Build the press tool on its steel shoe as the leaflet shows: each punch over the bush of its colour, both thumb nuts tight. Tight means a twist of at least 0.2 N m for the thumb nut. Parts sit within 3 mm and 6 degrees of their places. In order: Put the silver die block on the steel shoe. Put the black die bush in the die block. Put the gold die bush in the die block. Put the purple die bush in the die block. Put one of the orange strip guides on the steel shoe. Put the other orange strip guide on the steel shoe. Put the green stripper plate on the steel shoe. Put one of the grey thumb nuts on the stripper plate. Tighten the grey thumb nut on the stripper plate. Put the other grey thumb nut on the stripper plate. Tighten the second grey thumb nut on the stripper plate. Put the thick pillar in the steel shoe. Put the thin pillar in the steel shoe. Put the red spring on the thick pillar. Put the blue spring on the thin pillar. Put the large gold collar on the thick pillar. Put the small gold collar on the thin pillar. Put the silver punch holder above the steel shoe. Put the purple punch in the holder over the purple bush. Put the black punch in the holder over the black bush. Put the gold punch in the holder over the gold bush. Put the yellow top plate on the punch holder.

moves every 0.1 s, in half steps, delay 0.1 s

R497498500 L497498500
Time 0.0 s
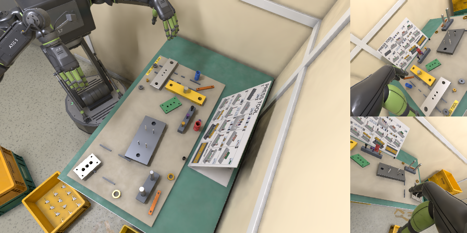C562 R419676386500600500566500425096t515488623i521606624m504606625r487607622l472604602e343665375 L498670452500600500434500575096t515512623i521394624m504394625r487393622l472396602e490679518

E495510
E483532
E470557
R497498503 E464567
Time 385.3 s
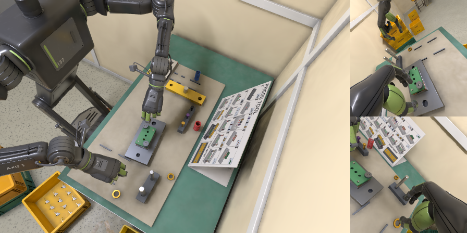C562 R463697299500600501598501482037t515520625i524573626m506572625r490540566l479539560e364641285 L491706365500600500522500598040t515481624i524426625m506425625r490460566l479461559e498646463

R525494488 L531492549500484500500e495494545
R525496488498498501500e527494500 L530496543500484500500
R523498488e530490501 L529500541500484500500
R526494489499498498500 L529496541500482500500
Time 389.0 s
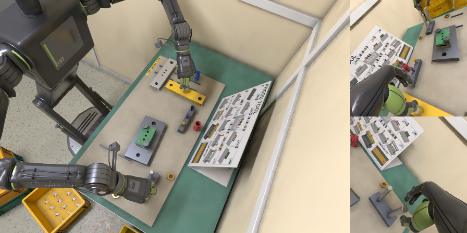C562 R488704286500600500599500489033t515523624i524571626m506571625r490540566l479539560e388642287 L523704407500600500468500595040t515481624i524426625m506425625r490460566l479461559e489644500

R496512502
R496510502
R498510501
R498508501
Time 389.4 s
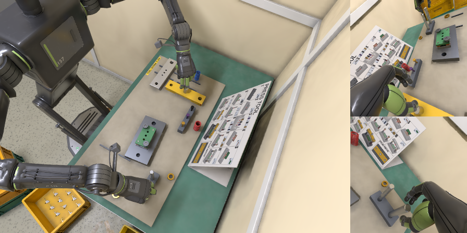C562 R487707286500600500599500489034t515523624i524571626m506571625r490540566l479539560e388643287 L523704407500600500468500595040t515481624i524426625m506425625r490460566l479461559e489644500

R498506501
hold
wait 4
R499500503
hold
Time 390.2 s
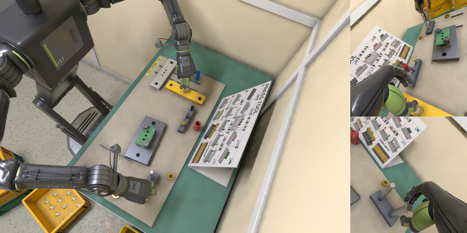C562 R488708286500600500599500489034t515523624i524571626m506571625r490540566l479539560e389644287 L523704407500600500468500595040t515481624i524426625m506425625r490460566l479461559e489644500

hold
R496498502
hold
Rt500506500i500494500m500496500
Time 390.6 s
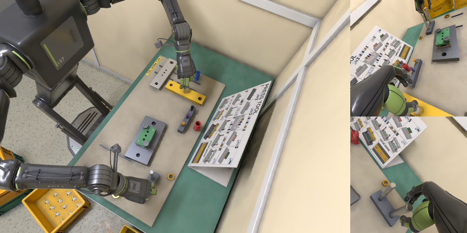C562 R488709286500600500599500489034t515523624i524571626m506571625r490540566l479539560e389644287 L523704407500600500468500595040t515481624i524426625m506425625r490460566l479461559e489644500

hold
Rt500506500i500494500m500495500
Rt500505500i500494500m500495500
Rt500504500i500494500m500495500
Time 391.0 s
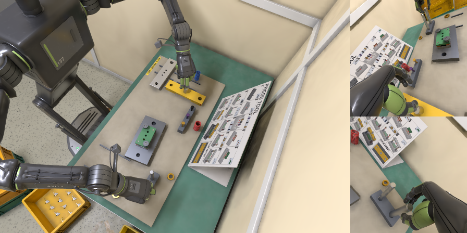C562 R487709286500600500599500489021t515529625i524565626m506566625r490540566l479539560e389644287 L523704407500600500468500595040t515481624i524426625m506425625r490460566l479461559e489644500

Rt500504500i500494500m500495500
Rm500495500
Rt500500499i500499499m500495500
R498498501t501507498i499496498m500499499
